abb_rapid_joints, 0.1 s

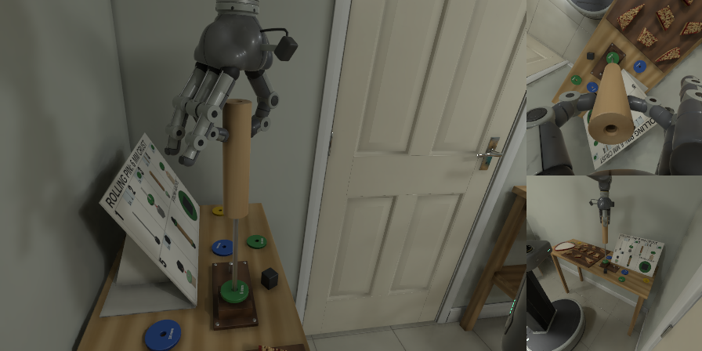R joints -43 20 -23 88 -17 88 -99, 560 233 383, 0 1 -100, -3 100 1, 38, tips 0 -35 158, 30 106 171, 0 26 159, -30 94 176. Torso joints 856. Camera 192 526 526, 65 -64 -41, -68 -73 5
MoveAbsJ [-42.9,20.1,-23.5,87.9,-17.1,87.6,-99.2], vmax, fine, tool0;
g_MoveTo 37.7;
Set_thumb [0.0,-35.0,158.4];
Set_index [30.3,106.4,171.3];
Set_middle [0.0,26.0,158.8];
Set_ring [-30.3,94.4,176.1];
Set_torso [855.7];

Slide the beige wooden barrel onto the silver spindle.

MoveAbsJ [-42.4,21.3,-22.7,91.8,-14.0,80.9,-97.2], vmax, fine, tool0;
g_MoveTo 22.9;
Set_thumb [0.0,-19.9,152.2];
Set_index [30.3,106.8,171.0];
Set_middle [0.0,1.1,145.8];
Set_ring [-30.3,94.5,176.0];
